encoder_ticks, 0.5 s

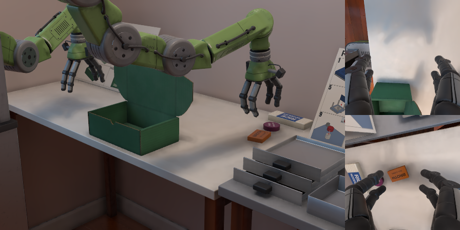R joints 15 29 31 46 138 123 -45, 643 -343 903, 12 -3 -99, -97 20 -12, 75, tips 19 -46 147, 18 45 147, -18 45 146, -18 -46 146. L joints 13 -18 68 65 120 148 -73, 471 286 903, 3 0 -100, 100 0 3, 126, tips 19 74 147, 18 -73 147, -18 -74 147, -18 74 146. Torso joints 717. Base. Camera -624 -1071 1373, 72 61 -33, 65 -76 -1
2214,2377,2405,2568,3616,3443,1532,75,19,-46,147,18,45,147,-18,45,146,-18,-46,146,2197,1843,2817,2788,3416,3734,1213,126,19,74,147,18,-73,147,-18,-74,147,-18,74,146,717,0,0,2048

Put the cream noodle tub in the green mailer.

2215,2368,2413,2574,3612,3450,1527,75,19,-45,146,18,45,147,-18,45,147,-18,-46,146,2199,1835,2822,2793,3414,3736,1210,126,19,74,147,18,-74,147,-18,-74,147,-18,74,147,717,109,-20,2084
